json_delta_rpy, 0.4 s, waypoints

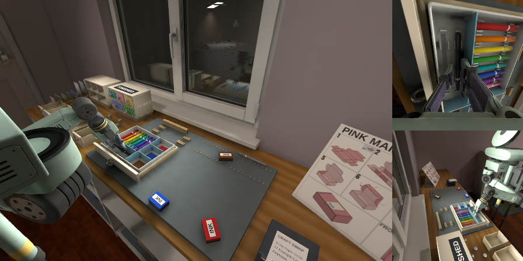R 514 285 50, 34 0 -94, 94 0 34, 14. Base. Camera 207 -396 563, 67 51 -54, 61 -79 0

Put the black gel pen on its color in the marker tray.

{"arm": {"position": {"x": -8.0, "y": -2.0, "z": 25.0}, "rotation": {"roll": 0.0, "pitch": 0.1, "yaw": -0.5}, "grip": 0.12}, "base": {"forward": 0.2, "left": -0.2, "turn_left": 0.0}}
